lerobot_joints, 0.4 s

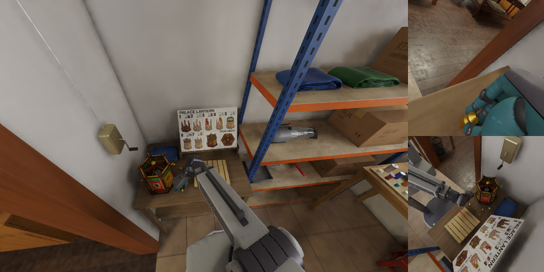R joints -23 72 19 38 -79 -108, 423 275 41, 2 1 -100, -50 87 0, 4, tips 15 39 121, 24 61 123, 6 54 121, -8 29 64, -17 31 57. Torso joints 697. Base. Camera 35 166 880, 71 -5 -70, -7 -100 0
{"j1.pos": -22.7, "j2.pos": 71.9, "j3.pos": 19.5, "j4.pos": 37.6, "j5.pos": -78.9, "j6.pos": -107.6, "grip.pos": 4, "thumb_x.pos": 15.0, "thumb_y.pos": 38.7, "thumb_z.pos": 121.2, "index_x.pos": 23.7, "index_y.pos": 61.2, "index_z.pos": 122.6, "middle_x.pos": 6.0, "middle_y.pos": 54.1, "middle_z.pos": 120.6, "ring_x.pos": -7.6, "ring_y.pos": 28.8, "ring_z.pos": 63.9, "little_x.pos": -17.1, "little_y.pos": 31.0, "little_z.pos": 56.6, "t1.pos": 696.6, "forward.pos": 0.0, "left.pos": 0.0, "turn_left.pos": 0.0}

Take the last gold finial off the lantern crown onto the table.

{"j1.pos": -22.7, "j2.pos": 69.9, "j3.pos": 28.0, "j4.pos": 37.8, "j5.pos": -78.1, "j6.pos": -108.6, "grip.pos": 0, "thumb_x.pos": 20.2, "thumb_y.pos": 54.9, "thumb_z.pos": 114.1, "index_x.pos": 21.4, "index_y.pos": 47.2, "index_z.pos": 118.6, "middle_x.pos": 6.5, "middle_y.pos": 55.9, "middle_z.pos": 121.4, "ring_x.pos": -7.9, "ring_y.pos": 29.1, "ring_z.pos": 62.7, "little_x.pos": -16.6, "little_y.pos": 30.9, "little_z.pos": 57.5, "t1.pos": 696.6, "forward.pos": 0.0, "left.pos": -0.1, "turn_left.pos": 0.0}
